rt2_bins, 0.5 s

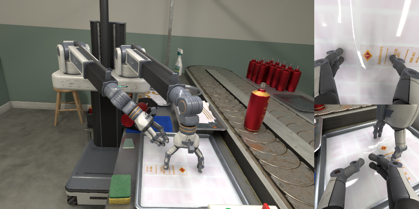R 605 366 71, 27 77 -58, 95 -32 1, 9, tips 0 -14 146, 12 13 147, -12 13 147. L 707 435 22, 7 1 -100, 0 -100 -1, 110, tips 0 64 145, 12 -62 147, -12 -63 147. Camera 1325 284 529, -92 5 -38, 3 100 7

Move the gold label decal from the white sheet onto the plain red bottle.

0 128 128 128 128 128 128 235 128 128 128 128 128 128 128 128 128 128 128 123 128 128 128 65 128 120 129 128 135 128 128 135 128
